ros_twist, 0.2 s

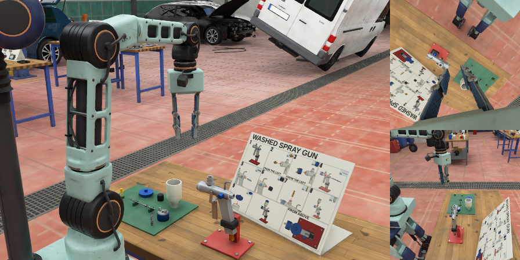R 414 37 371, 0 -1 -100, -75 66 0, 34. Base. Camera -471 -679 743, 75 58 -31, 61 -79 0

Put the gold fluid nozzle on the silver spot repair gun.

twist: {linear: {x: 0.002, y: 0.239, z: -0.118}, angular: {x: -0.01, y: 0.02, z: 1.15}}
gripper: {position: 0.034}
cmd_vel: {linear: {x: 0.000, y: 0.000}, angular: {z: 0.00}}
